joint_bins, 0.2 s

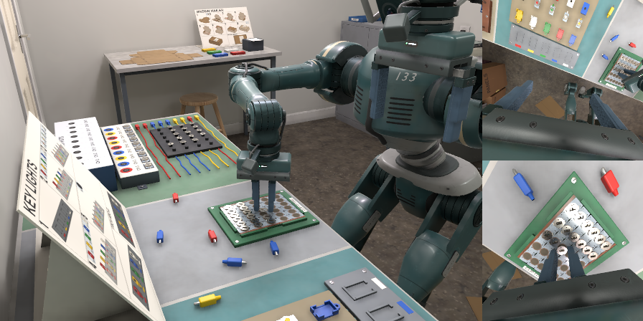R joints 92 9 -90 78 -89 91 20, 489 11 32, 0 -1 -100, 75 -66 1, 20. L joints 144 44 -121 75 -57 109 -154, 456 322 307, 0 0 -100, 0 -100 0, 110. Torso joints 250. Base. Camera 950 663 501, -48 -77 -41, -84 54 -3

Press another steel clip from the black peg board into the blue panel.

128 128 128 128 128 128 128 0 128 128 128 128 128 128 128 255 128 128 128 128
